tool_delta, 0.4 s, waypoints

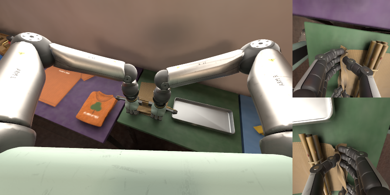R 67 640 269, -1 100 0, -30 0 -95, 0, tips 0 -11 145, 23 2 146, 0 6 147, -23 1 147. L -74 640 301, -1 100 -1, 29 1 96, 1, tips 0 11 144, 23 -2 146, 0 -7 147, -23 -1 146. Base. Camera 658, 0 85 53, 100 0 0

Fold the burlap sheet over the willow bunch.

R501499498500500500500t500521489i500492495m500488495r500490495 L501501499500500500499t500481490i500508495m500513495r500509495 B500500500
